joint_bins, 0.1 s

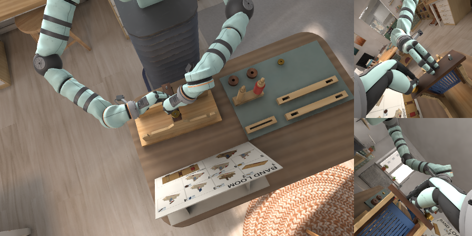R joints 42 52 -55 84 -40 63 61, 440 -109 226, 0 72 -69, -1 69 72, 0, tips 10 45 101, 19 45 106, 2 49 109. L joints 69 12 -50 62 103 -80 -15, 496 -100 239, 0 -1 -100, -3 100 -1, 0, tips 17 -40 99, 15 -45 102, 5 -38 53. Torso joints 364. Base. Camera 822 -115 1117, -32 2 -95, 36 93 -10

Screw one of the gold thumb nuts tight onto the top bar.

128 128 128 128 128 128 128 0 128 128 128 128 128 128 128 128 128 128 127 129 126 131 126 124 0 127 128 129 128 128 128 128 128 128 128 128 128 128
